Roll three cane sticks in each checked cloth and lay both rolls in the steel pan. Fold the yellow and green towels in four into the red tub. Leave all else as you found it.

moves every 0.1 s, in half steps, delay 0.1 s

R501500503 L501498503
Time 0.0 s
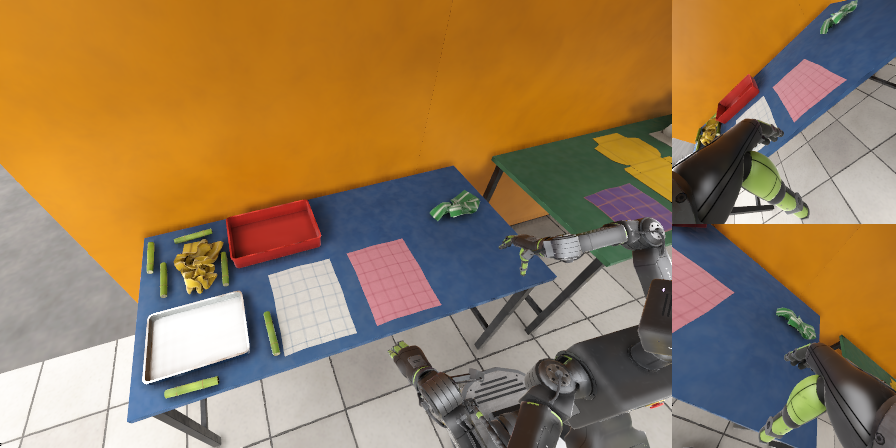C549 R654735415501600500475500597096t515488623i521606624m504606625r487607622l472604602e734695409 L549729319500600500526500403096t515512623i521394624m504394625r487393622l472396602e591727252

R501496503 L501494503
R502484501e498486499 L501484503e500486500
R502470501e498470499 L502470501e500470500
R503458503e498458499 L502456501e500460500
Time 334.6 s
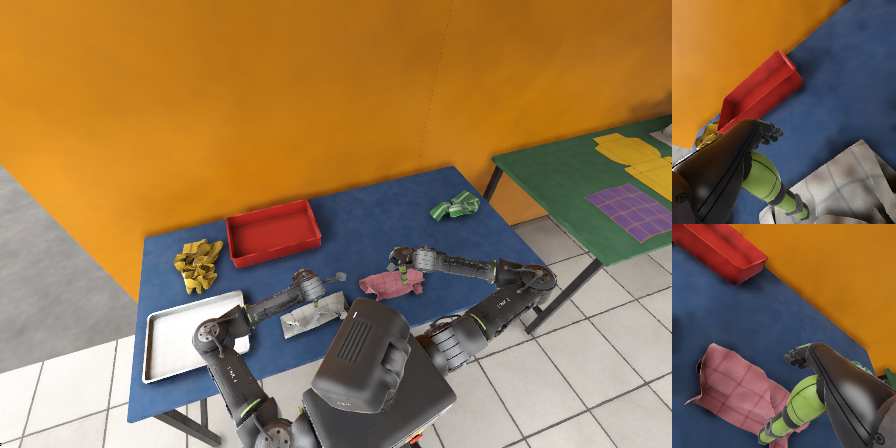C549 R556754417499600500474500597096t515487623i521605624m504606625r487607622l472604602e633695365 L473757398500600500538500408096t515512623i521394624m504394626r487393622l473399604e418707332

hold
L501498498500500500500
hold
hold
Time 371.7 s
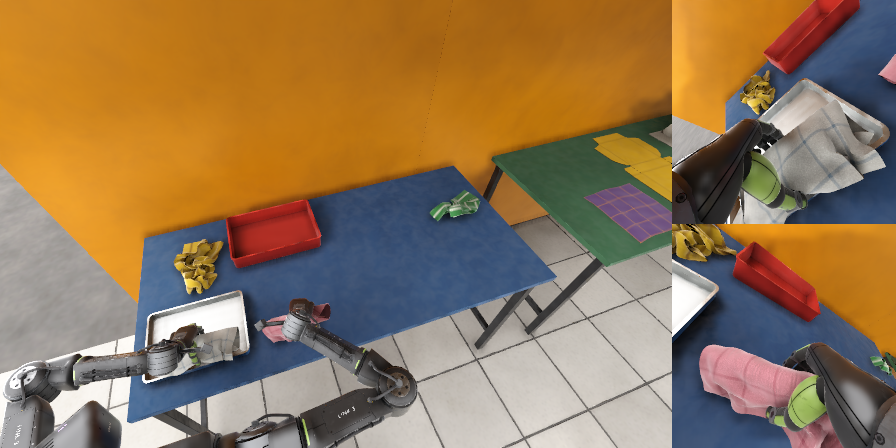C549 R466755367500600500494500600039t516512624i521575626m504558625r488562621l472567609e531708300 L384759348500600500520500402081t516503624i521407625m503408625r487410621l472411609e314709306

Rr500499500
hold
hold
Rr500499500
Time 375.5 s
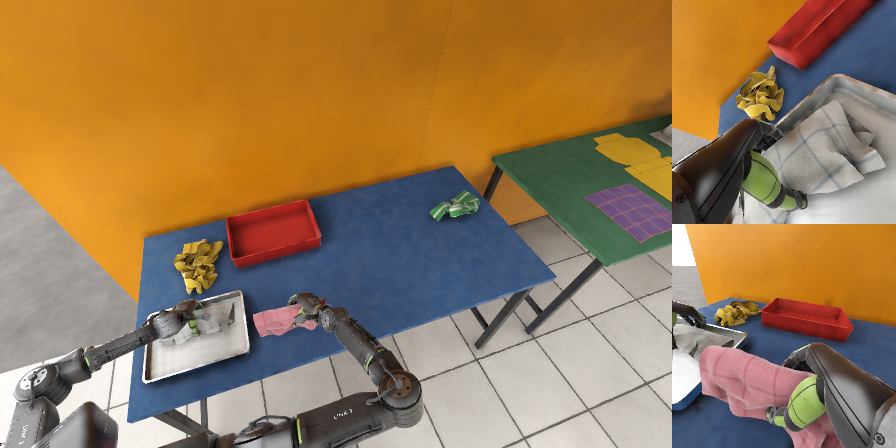C549 R461757374446584496472487595039t516512624i521574626m504558625r488557621l472567609e533695294 L371772377500600500522500402081t516503624i521407625m503408625r487410621l472411609e316715306

L498508499
L499508497e507498505
L499496497e502500501
hold
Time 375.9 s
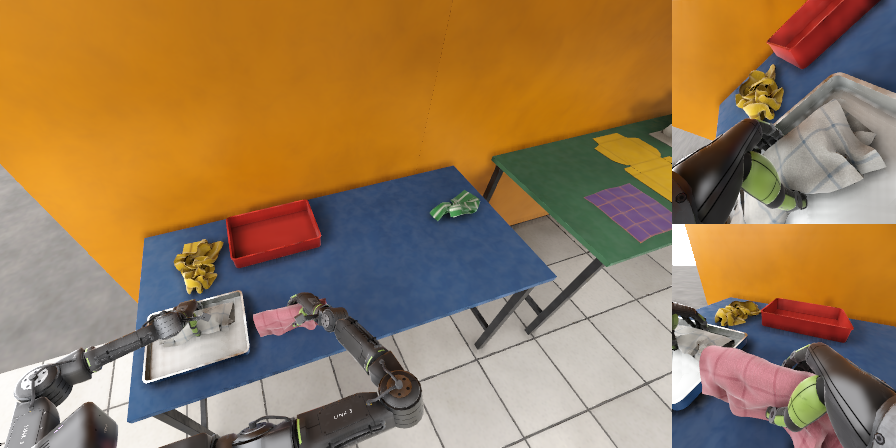C549 R461757374446584496472486595039t516512624i521574626m504558625r488557621l472567609e533695294 L371773378501600500523500403081t516503624i521407625m503408625r487410621l472411609e316715306

hold
L499496497
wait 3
L500498496t500476501m501508500r500503500l500499500
Lt499485502i500506501m501503500r500499501l500496498
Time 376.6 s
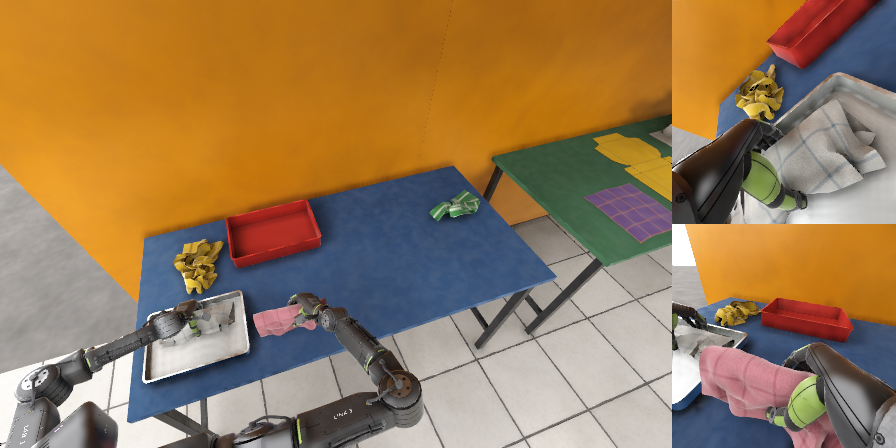C549 R461757374446584496472487595039t516512624i521574626m504558625r488557621l472567609e533695294 L371773378501600500523500403081t516503624i521407625m503408625r487410621l472411609e316716306

L500500494t499497501i500497501m501495500r500492501l500492497
L500500494t499505500i500496501m501492500r500490500l500492497
Li500493500m500492500r500491499l500493497
L500500496t499507499l499494497
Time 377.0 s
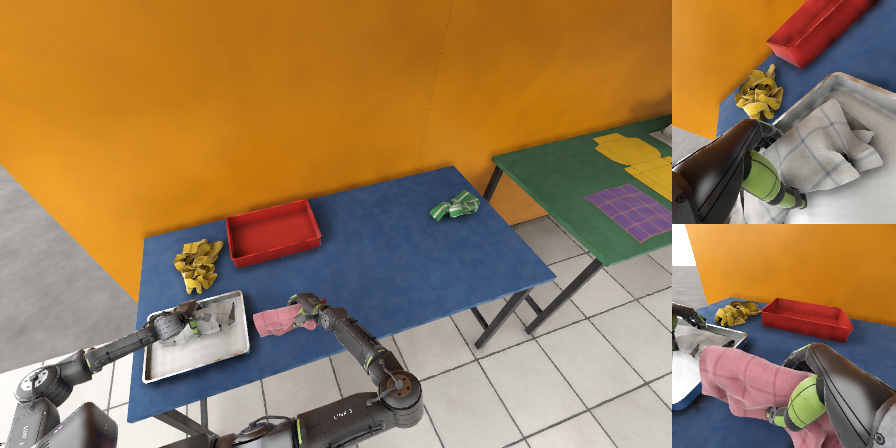C549 R461757374446584496472487595039t516512624i521574626m504558625r488557621l472567609e533695294 L371773377501600500523500403090t515506625i521401626m504401626r487400622l473404606e316716306

Lt500502500m500498500r500498500
hold
Lr500504500l500499499
Lt500494502i500503501m500501500r500505500l499500500
L499496497t500490502i500505501m500502500r500505500
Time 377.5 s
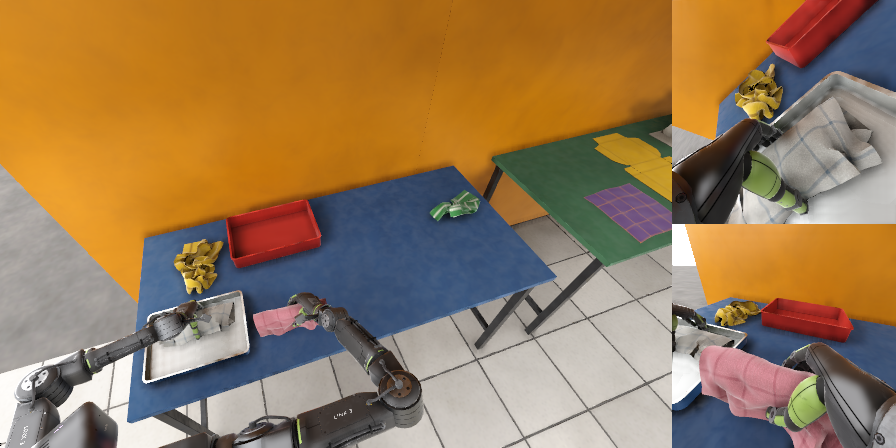C549 R461757374446584496472487595039t516512624i521574626m504558625r488557621l472567609e533695294 L371774377500600500523500403094t515508624i521398625m504399626r487399622l473403606e316716305

L499482497l499499500
L497468497t500493501i500504501m500502500
L497462497t500496501
L499462497t499500500i500501500
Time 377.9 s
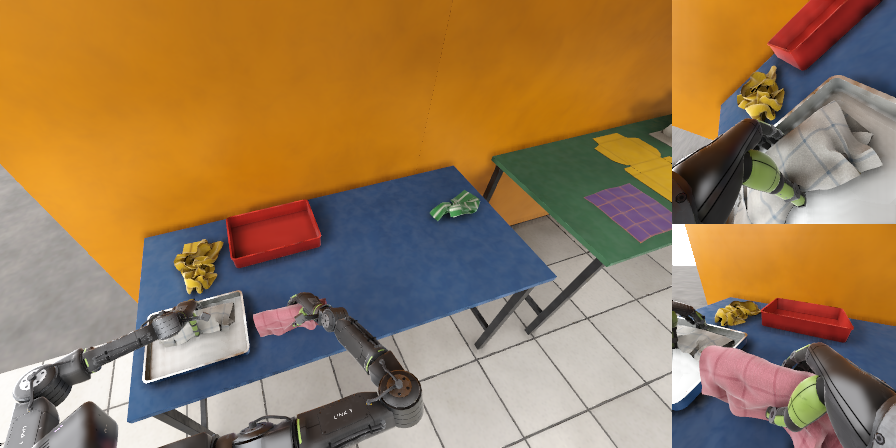C549 R461757374446584496472487595039t516512624i521574626m504558625r488557621l472567609e533695294 L371770377501600500523500403083t515500626i521402626m504401626r487404622l472404607e315715306

L498462499t500510498i500496499m500498500r500495500l500495498
L499464497
L499478497
hold
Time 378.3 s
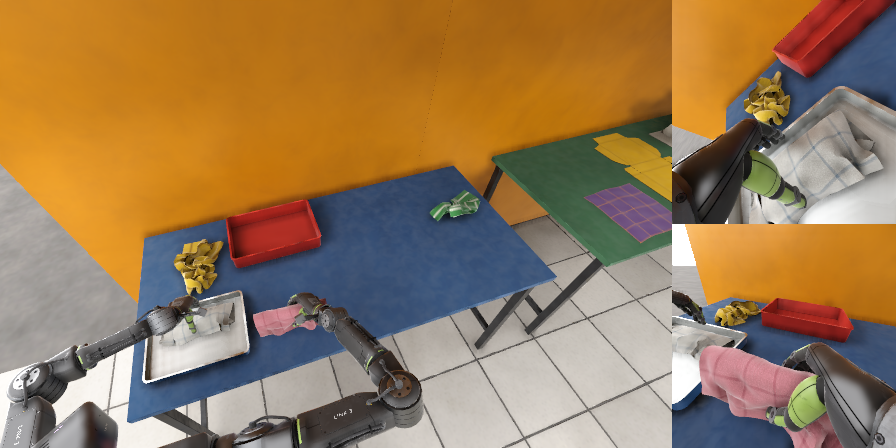C549 R461757374446584496472487595039t516512624i521574626m504558625r488557621l472567609e533695294 L371763377501600500523500403090t515504625i521400626m504400626r487400622l472401605e314711306

hold
R484494496 L491494496500502500500
R467492491 L481488495500504500500
R447492488502498501500 L468482494500506500500
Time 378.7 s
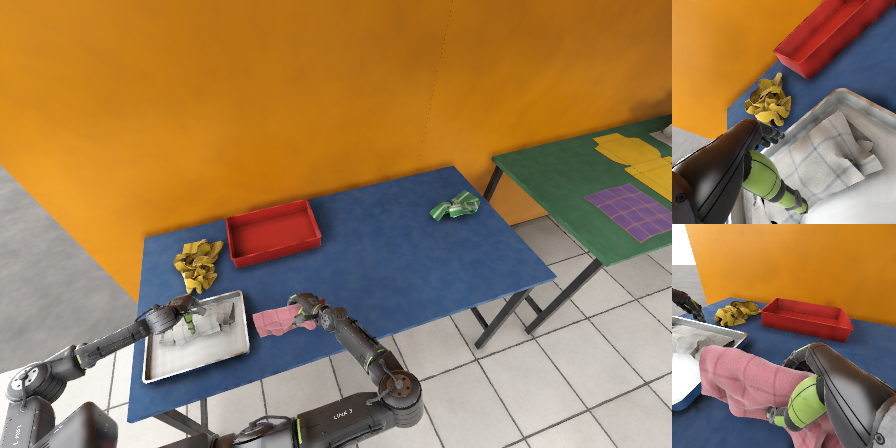C549 R459757374446584496472487595039t516512624i521574626m504558625r488557621l472567609e533696295 L370761377500600500522500402093t515507624i521399626m504399626r487399622l472400605e313711305

R432492486 L462478494500508500500
R428492487 L458478492500510500500
R428492487502500501500 L457478494500510500500
R428492487504500501500 L457480494500510500500
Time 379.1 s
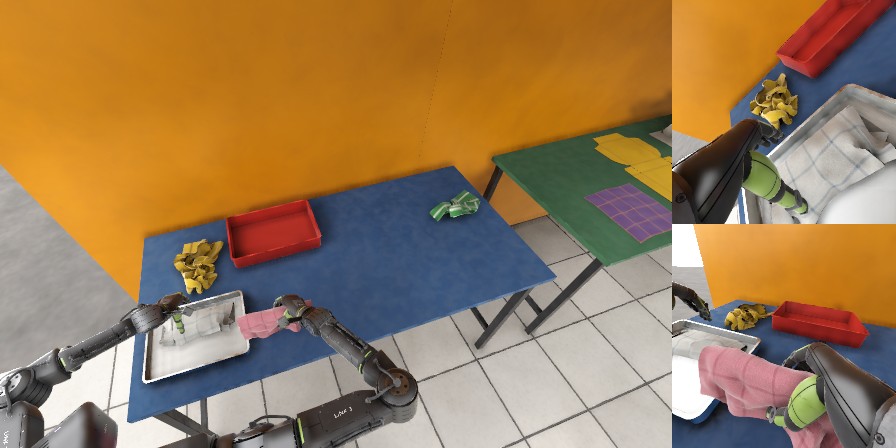C549 R445756372446584496471486595039t516512624i521574626m504558625r488557621l472567609e531707300 L361757375500600500516500401093t515507624i521399626m504399626r487399622l472400605e305709300

R429494485 L457480494500508500500
R429494485502500501500 L455482493500508500500
R429494485502498501500 L455484493502510501500
R429494485503498503500 L455486493502510501500e472488474
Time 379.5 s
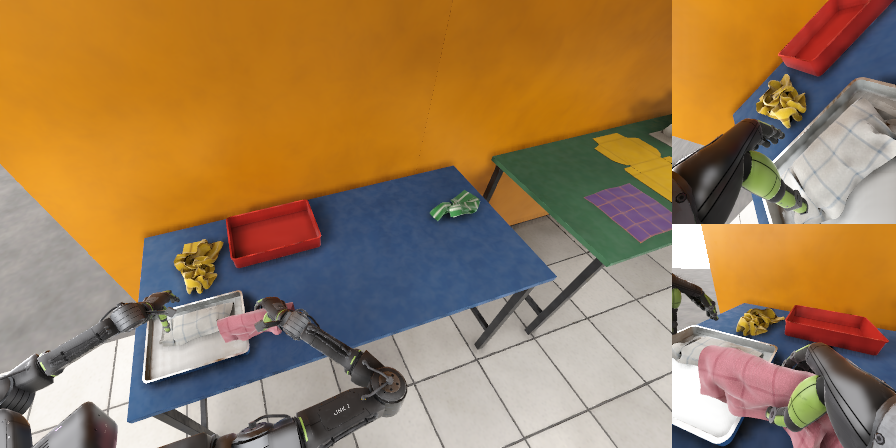C549 R431755370446584498471484594039t516511624i521574626m504558625r488557621l472567609e527719304 L353754375500600500510500400093t515507624i521399626m504399626r487399622l472400605e300707296

R429496483 L455484493504510500500
R429498483502500501500 L457486494504512500500
R429498485504500501500 L455488495503512499500
R429500485504498501500 L455486495503510499500
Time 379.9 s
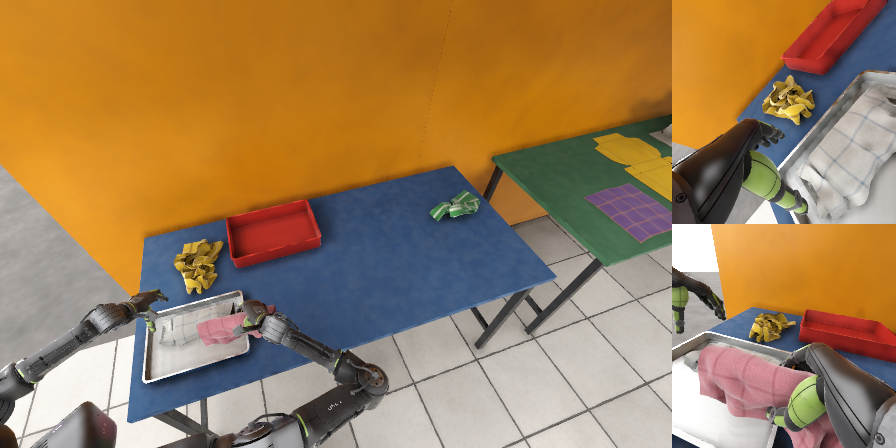C549 R416755367445583499470482594039t516511624i521574626m504558625r488557621l472567609e517734311 L344751374500600503501503400093t515507624i521399626m504399626r487399622l472400605e294706290

R429500483 L455486495504510500500
R429500483504500501500 L455488495504512501500
R431502484504500501500 L455490495504512501500
R431504484504498501500 L455490495504510500500
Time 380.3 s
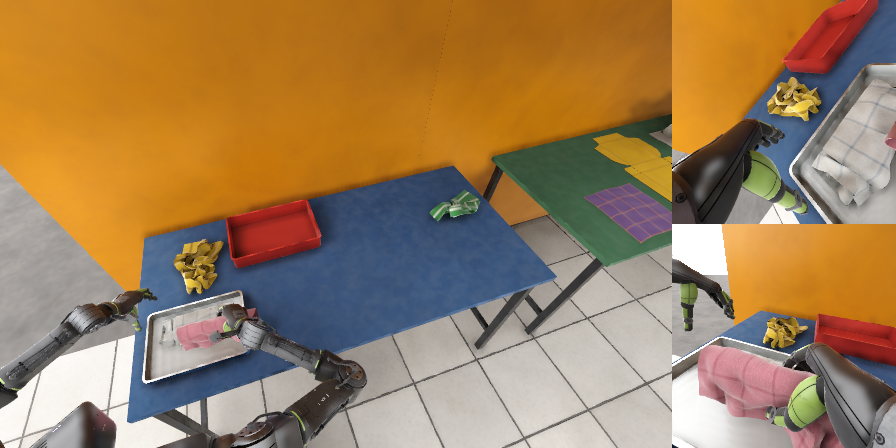C549 R398756364444583501470479593039t516511624i521574626m504558625r488557621l472567609e500748318 L333749373500600505491505400093t515507624i521399626m504399626r487399622l472400605e288706282

R433504485 L454492497504510500500
R439502485504500501500 L460494497503508499500
R449500487 L469494497503508499500
R463502490502500501500 L475494497502506501500
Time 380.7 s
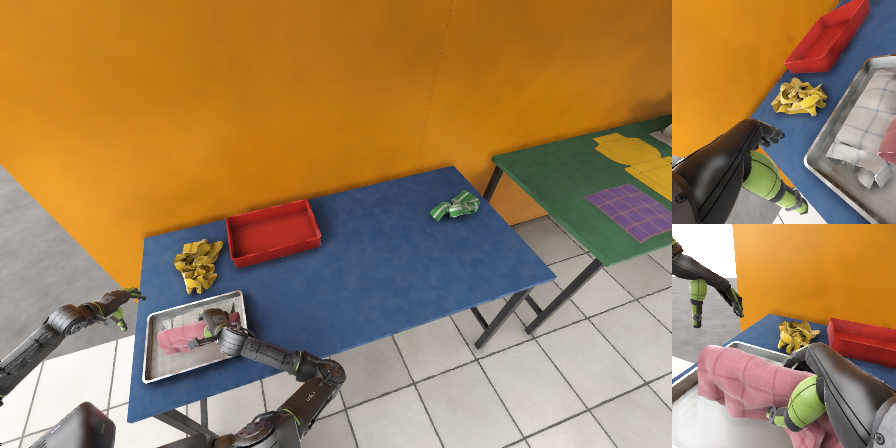C549 R384758361443582502469476592039t516511624i521574626m504558625r488557621l472567609e487754321 L323747373502600508485508402093t515507624i521399626m504399626r487399622l472400605e285706277

R475500492 L484496498502504501500
L492496499
R499496497
hold
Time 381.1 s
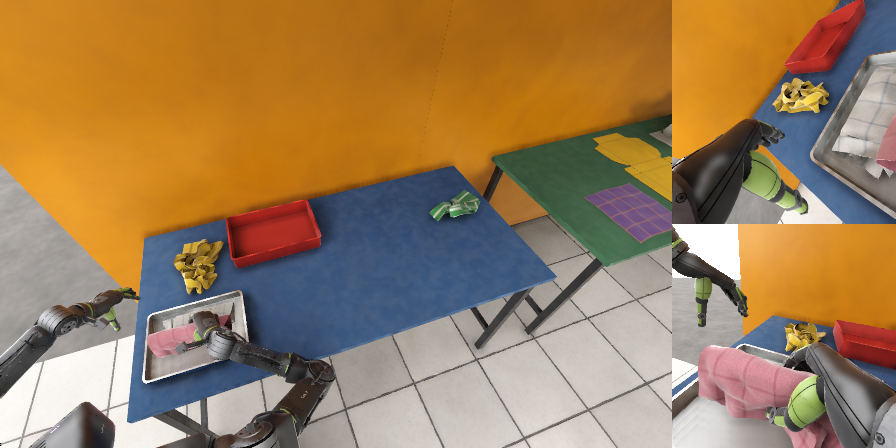C549 R379758360443582503469476592039t516511624i521574626m504558625r488557621l472567609e483756322 L320747373502600509482509402093t515507624i521399626m504399626r487399622l472400605e284706276

hold
hold
hold
R504498500 L505498498
hold
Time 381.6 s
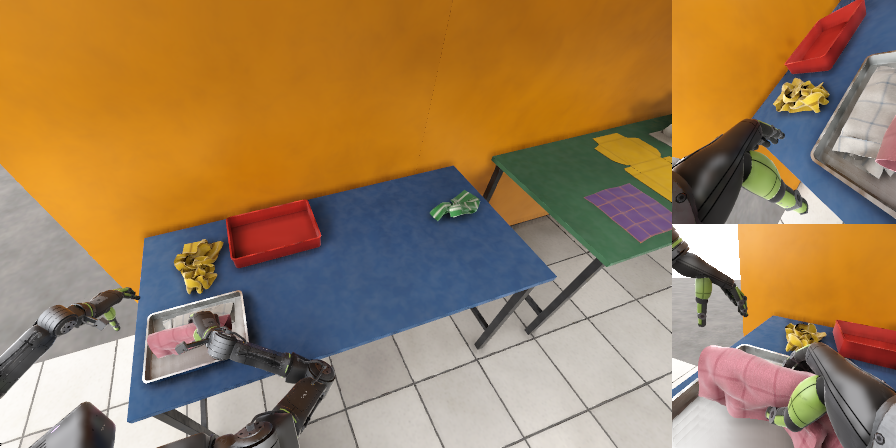C549 R379758360443582503469476592039t516511624i521574626m504558625r488557621l472567609e483756322 L320747373502600509482509402093t515507624i521399626m504399626r487399622l472400605e284706276

hold
hold
hold
hold
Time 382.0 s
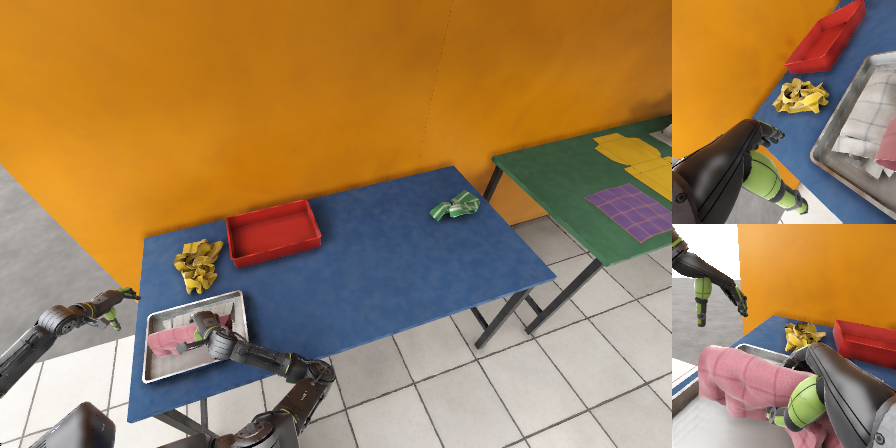C549 R379758360443582503469476592039t516511624i521574626m504558625r488557621l472567609e483756321 L321747373502600509482509402093t515507624i521399626m504399626r487399622l472400605e284706276

R503500499
R504506500
R504512501502498501500
R502516501504498501500
R502518501
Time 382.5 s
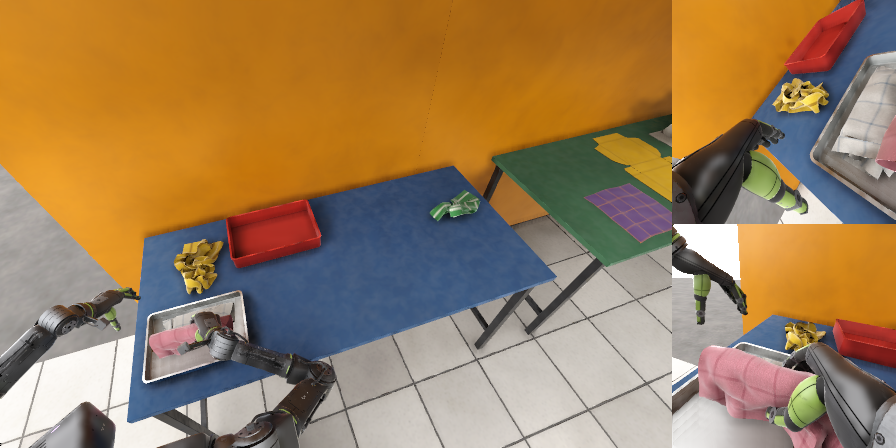C549 R380760360443582503469475592039t516511624i521574626m504558625r488557621l472567609e484756321 L321747373502600509482509402093t515507624i521399626m504399626r487399622l472400605e284706276

R503518499502500501500
R503516497504500501500
R503516497e509504493
R505516491502500501500 Le501496503
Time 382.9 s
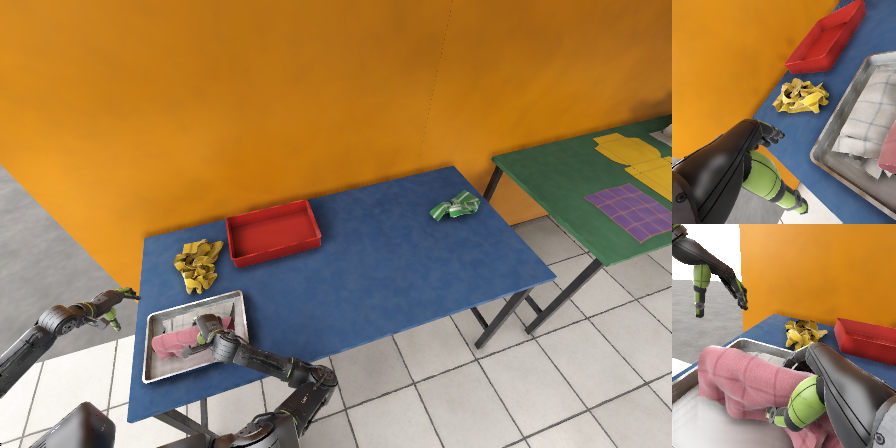C549 R380765361442582504469473591039t516511624i521574626m504558625r488557621l472567609e485758318 L321747373502600509482509402093t515507624i521399626m504399626r487399622l472400605e284706276

R507512488504500501500
R507508483 L503496499
R507508481
R507506483
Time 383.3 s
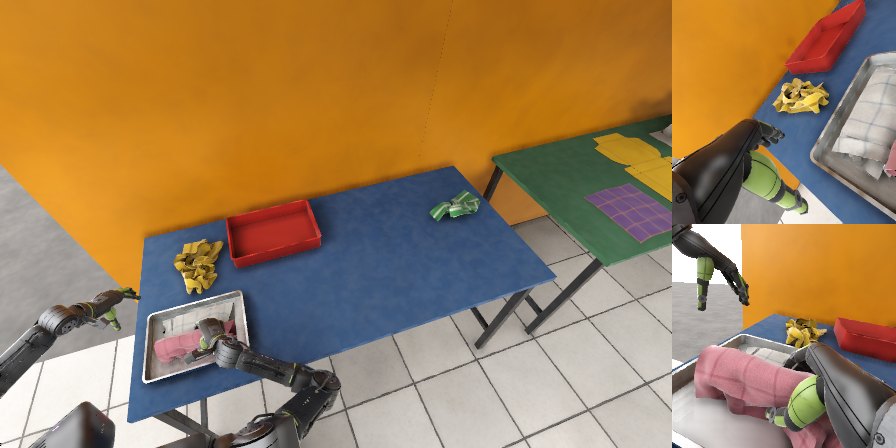C549 R381768359442581506469471590039t516511624i521574626m504558625r488557621l472567609e488759315 L321747373502600509482509402093t515507624i521399626m504399626r487399622l472400605e284706276

R508504486
R504500489
R503498493
R502498494
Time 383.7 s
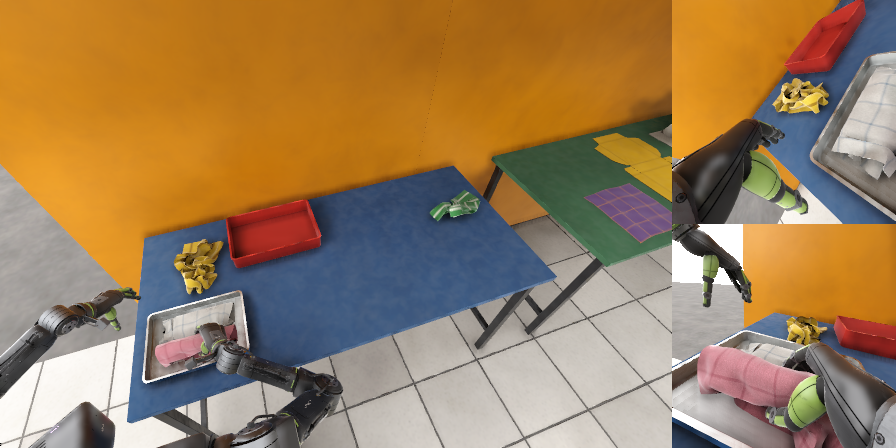C549 R382770356442581506469471590039t516511624i521574626m504558625r488557621l472567609e489760313 L321747373502600509482509402093t515507624i521399626m504399626r487399622l472400605e284706276

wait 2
R503496499
hold
R503498497
R501500496
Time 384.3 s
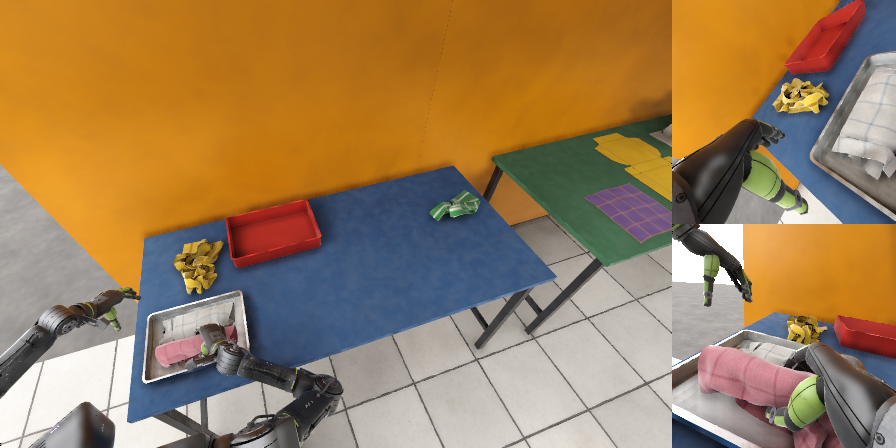C549 R382770355442581506469471590039t516511624i521574626m504558625r488557621l472567609e489760312 L321747373502600509482509402093t515507624i521399626m504399626r487399622l472400605e284706276

R502502494
R502504494
R503506493
R503506493
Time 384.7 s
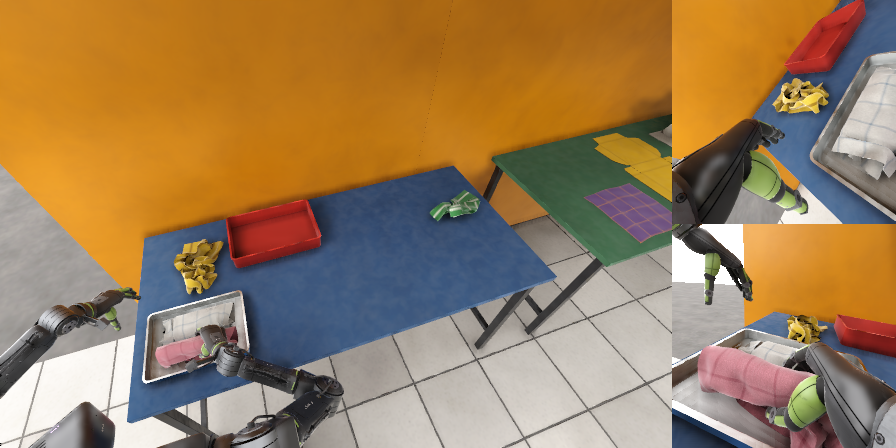C549 R382771355442581506469471590039t516511624i521574626m504558625r488557621l472567609e489761311 L321747373502600509482509402093t515507624i521399626m504399626r487399622l472400605e284706276

R503504493
R502504494
R501496498
R500496500
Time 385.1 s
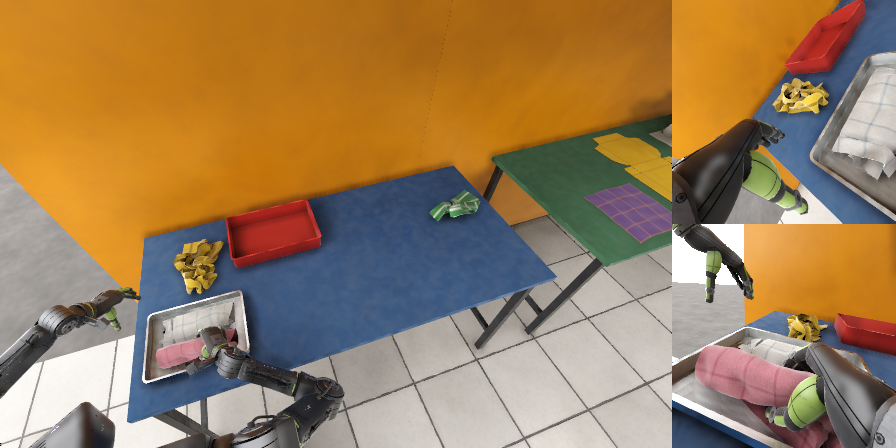C549 R382772354442581506469471590039t516512624i521574626m504558626r488557621l472567609e490761310 L321747373502600509482509402093t515507624i521399626m504399626r487399622l472400605e284706276

hold
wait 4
R501498498t500523497i500487497m500496498r500503501l500502501
Rt500510499i500499499m500509500r500512502l500511502
Rt499497500i500511500m500521501r500524502l499519501
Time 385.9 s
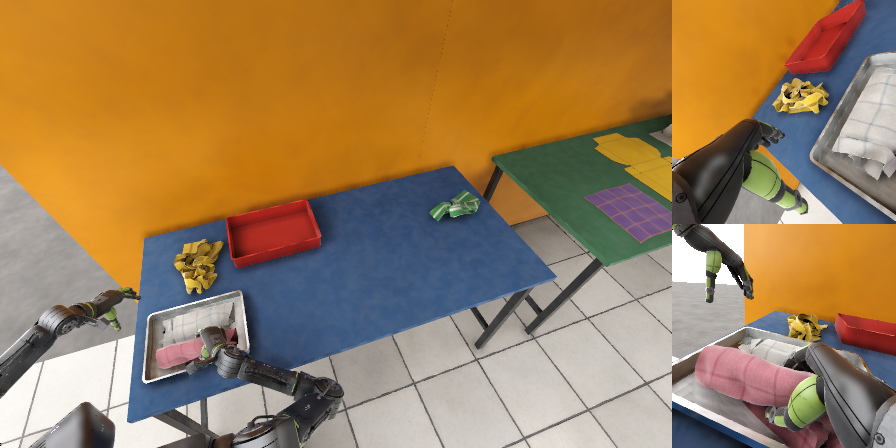C549 R382772354442581506469471590040t516512624i521575626m503559625r488560622l472571610e490761310 L321747373502600509482509402093t515507624i521399626m504399626r487399622l472400605e284706276

Rt499493500i500514499m501526500r500527500l500519499
R502498501t499491500i500514499m501520500l501514497
Rt499491500i500509499m501515499r500512499
Rt499493500i500503500m500509499l501502499
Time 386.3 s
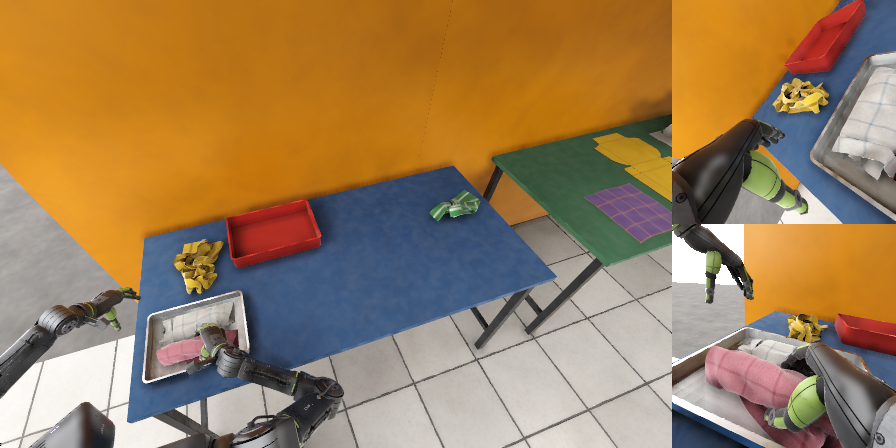C549 R382772354442581506469471590066t516507625i521590625m504585626r488587622l473592608e490761311 L321747373502600509482509402093t515507624i521399626m504399626r487399622l472400605e284706276

Rt498494499i500499500m500504499
Rt497495499
Rt497495499m500499500
hold
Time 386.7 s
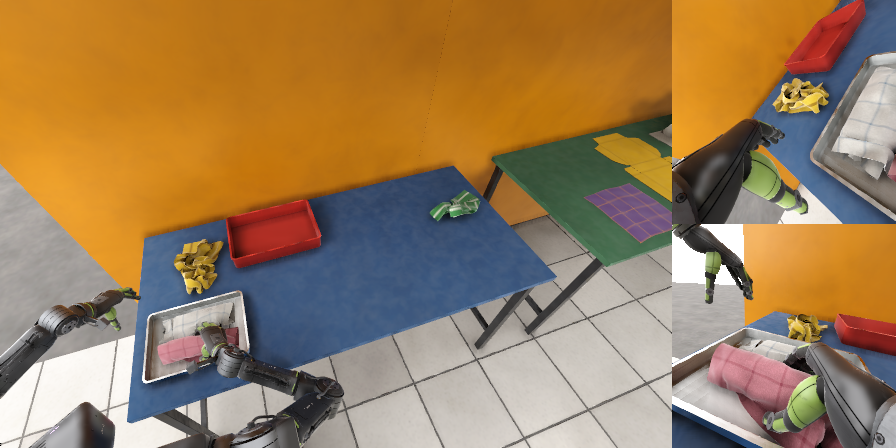C549 R382772354442581506469471590071t516504624i521589625m504590625r488589622l473591608e490761311 L321747373502600509482509402093t515507624i521399626m504399626r487399622l472400605e284706276

Rt497496500
R501500498
Rt496497500
hold
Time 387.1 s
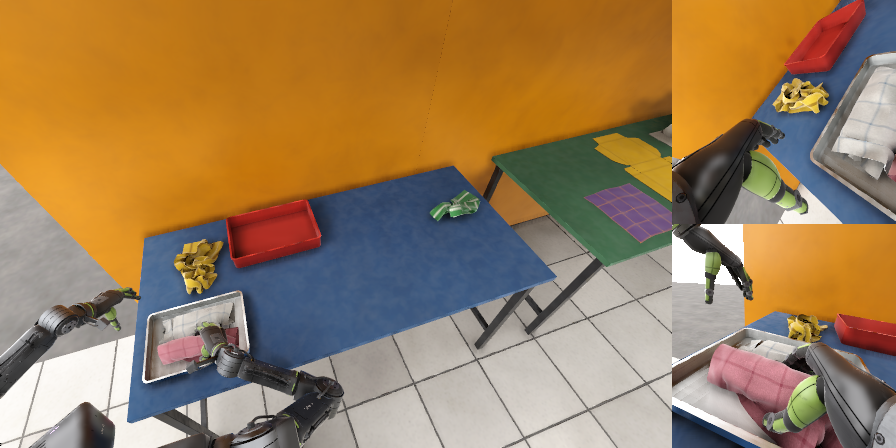C549 R382771354442581506469471590072t516502624i521589625m504589625r488589622l473591608e489761311 L321747373502600509482509402093t515507624i521399626m504399626r487399622l472400605e284706276

hold
R503500499t497499499
hold
hold
Rt497500500
Rt497501500
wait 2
R503490499t498501500
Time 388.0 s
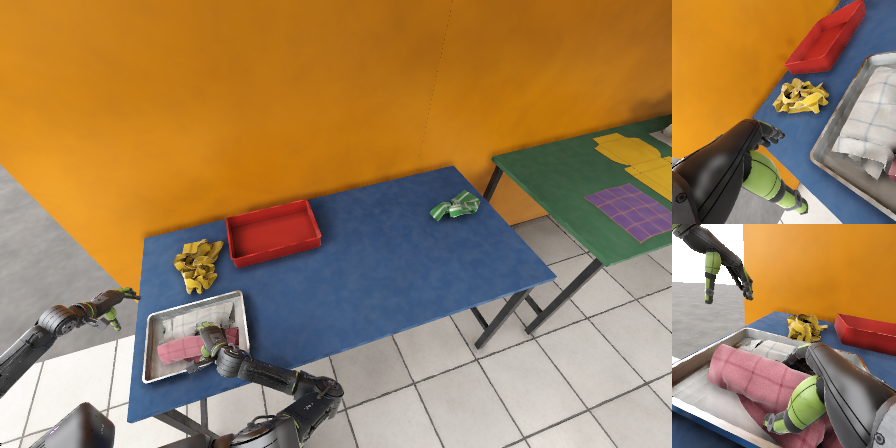C549 R382771354442581506469471591071t515503624i521589625m504589625r488589622l473591608e490761311 L321747373502600509482509402093t515507624i521399626m504399626r487399622l472400605e284706276

R507480498
R509466499503500499500t501501500
R513458501
R513454501500500494500t502501500
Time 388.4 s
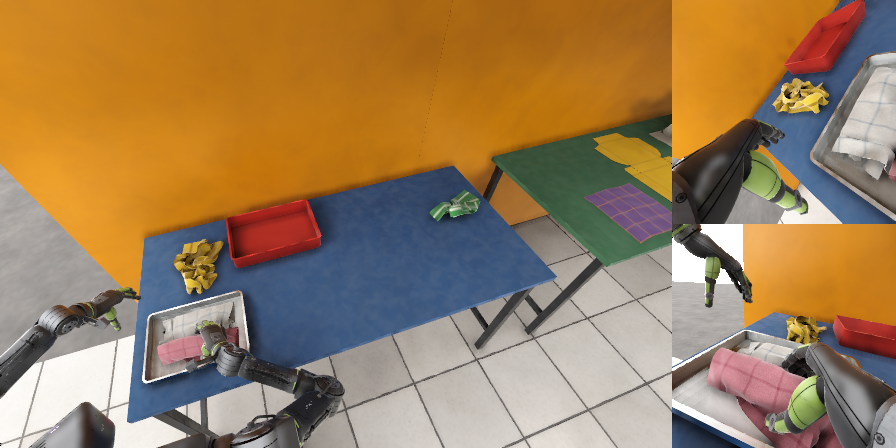C549 R383768354442581506469471590071t513504624i521589625m504589625r488589622l473591608e490760312 L321747373502600509482509402093t515507624i521399626m504399626r487399622l472400605e284706276

R514454503501500487500
R515454506501500486500
R517456507499502485500
R520458508499502485500
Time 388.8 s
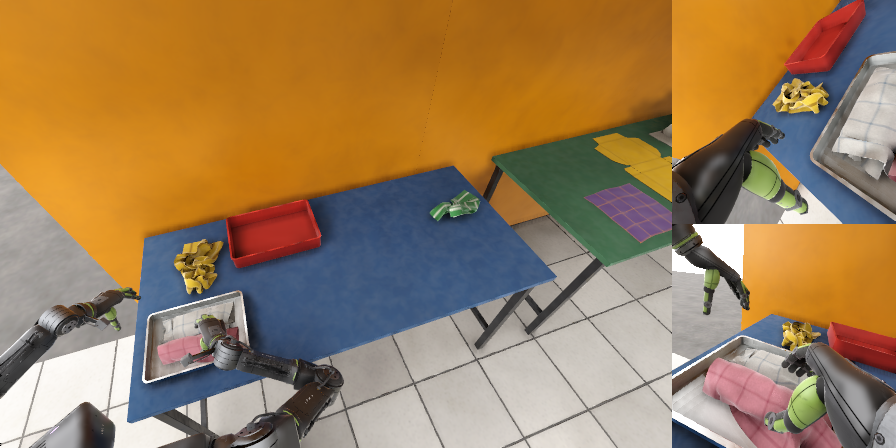C549 R387757355450586507467473590070t515505624i521589625m504589625r488590622l473591608e488754321 L321747373502600509482509402093t515507624i521399626m504399626r487399622l472400605e284706276

R522462511500500483500
R525466514503500482500
R527470519503500482500
R528474522502498484500e508462524
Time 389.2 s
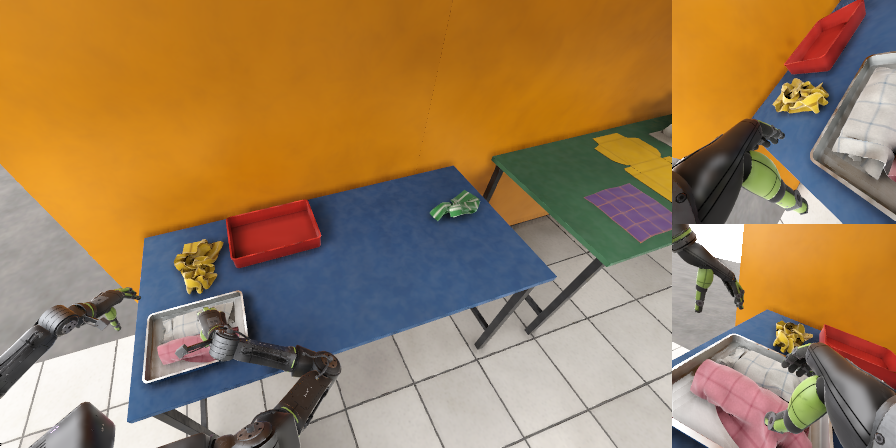C549 R392750358461592508464477591070t515505624i521589625m504589625r488590622l473591608e487747328 L321747373502600509482509402093t515507624i521399626m504399626r487399622l472400605e284706276

R530476522502498484500e511462521
R531480525502500484500
R531484525503500486500
R527488524502500488500
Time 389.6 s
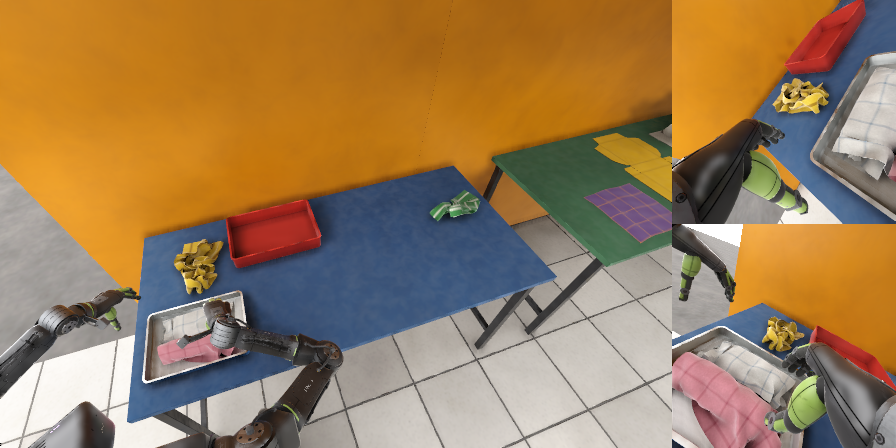C549 R399746364473596509461480590070t515505624i521589625m504589625r488590622l473591608e490740331 L321747373502600509482509402093t515507624i521399626m504399626r487399622l472400605e284706276

R522490519502500490500
R516494513501500492500
R513496510500500494500
hold
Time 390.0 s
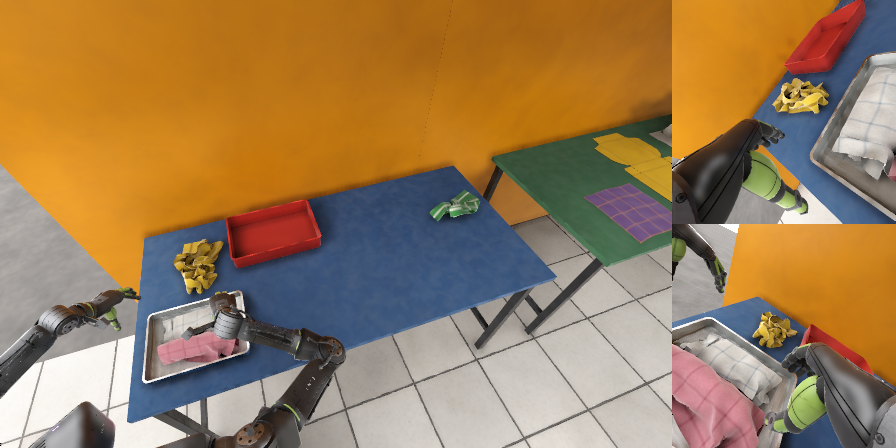C549 R404745368480597510460482590070t515505624i521589625m504589625r488590622l473591608e491737332 L321747373502600509482509402093t515507624i521399626m504399626r487399622l472400605e284706276

hold
R501498498
hold
R500498500t500506500i500494500m500495500r500496500l500494501 L502498501t500495500i500505500m500505500r500506500l500505503
R499496513503498499500 L505496508502502501500t500489500i500511500m500511500r500512500l500511504
R497494529505494498500m500495500r500496500 L508494518503506499500t500489500m500511500r500512500
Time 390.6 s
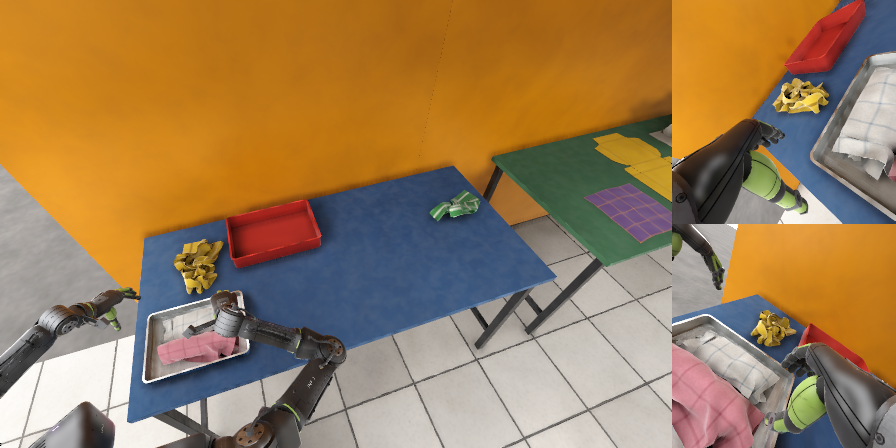C549 R404744369481598510460483590068t515505624i521588625m504589625r488589622l473590609e491737332 L321747373502600509482509402091t515506625i521400626m504400626r487400622l472401605e284706276

R496494548508492497500t500504500i500498500m500499500r500497500 L513494533505510498500t500490499i500509499m500511499r500512500l500508502
R494494560510490495500t501509500i500495500m500498500 L517494543507512498500t500491500i500508500m500505500r500505500l500505501
R490494565510490495500t500500501i500499500 L521494545506514500500t500496500i500504500m500505500r500505500
R487494566510488495500t500498500 L524494544507514498500t500499500i501500500m500501500
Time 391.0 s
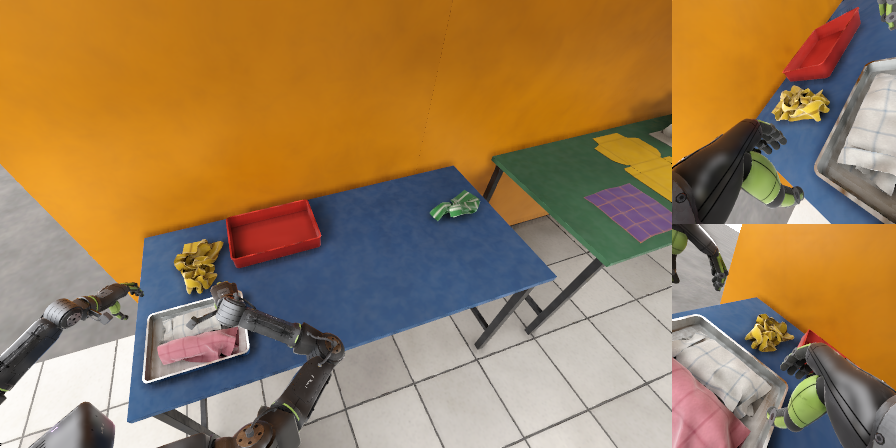C549 R403744379483598514454479586056t515512624i521583625m504584625r488584622l473585609e490735334 L323746380503599512476512404065t515493624i521413625m504414625r487414622l472413609e287707281

R485494565512488496500 L526494542507512498500t500495500i500502500m500502500
R485496565512490496500t500498500 L527496541507512498500t500498500m500502500
R484500563511488500500 L530498539507512498500t500493500i500504500m500503500
R482500564510484506500 L532498540508512497500t500501500i500499500m499500500
